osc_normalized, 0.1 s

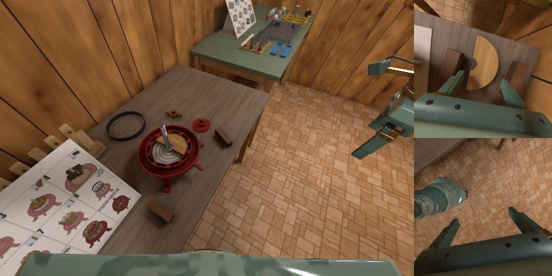R 365 -371 323, 1 1 -100, 70 -71 0, 110. L 183 697 56, -16 10 -98, 47 88 1, 82. Base. Camera 125 1 631, 61 1 -80, 1 -100 0

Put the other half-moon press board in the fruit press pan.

[0.000, 0.000, 0.000, 0.000, 0.000, 0.000, -1.00, 0.000, 0.000, 0.000, 0.000, 0.000, 0.000, -0.48, 0.000, 0.000, 0.000]
